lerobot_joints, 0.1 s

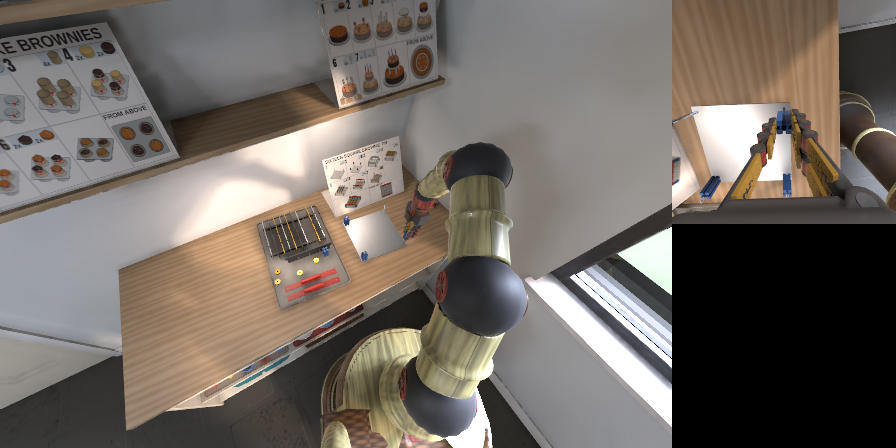R joints 19 33 38 76 0 32 -124, 609 -194 929, 0 0 -100, -96 -28 0, 21. Torso joints 386. Base. Camera 51 182 1866, 56 -5 -83, -9 -100 0
{"j1.pos": 18.6, "j2.pos": 33.1, "j3.pos": 38.2, "j4.pos": 76.1, "j5.pos": -0.2, "j6.pos": 32.2, "j7.pos": -124.5, "grip.pos": 16, "t1.pos": 385.7, "forward.pos": 0.0, "left.pos": 0.0, "turn_left.pos": 0.0}

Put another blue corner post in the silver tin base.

{"j1.pos": 18.6, "j2.pos": 33.5, "j3.pos": 38.4, "j4.pos": 76.0, "j5.pos": -0.1, "j6.pos": 31.7, "j7.pos": -124.6, "grip.pos": 9, "t1.pos": 385.7, "forward.pos": 0.0, "left.pos": -0.2, "turn_left.pos": 0.0}
